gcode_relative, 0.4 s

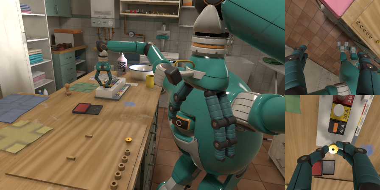R 300 -593 102, -1 0 -100, -91 41 1, 17, tips 0 -17 145, 12 16 146, -12 17 147. L 369 295 292, 0 0 -100, 0 -100 0, 126, tips 0 75 145, 12 -74 147, -12 -74 147. Base. Camera 616 531 485, -44 -82 -36, -89 45 5

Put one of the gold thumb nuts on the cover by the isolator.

T1 G91 G1 X-2.6 Y0.4 Z-4.6 A0.0 B0.0 C0.0 S1.4
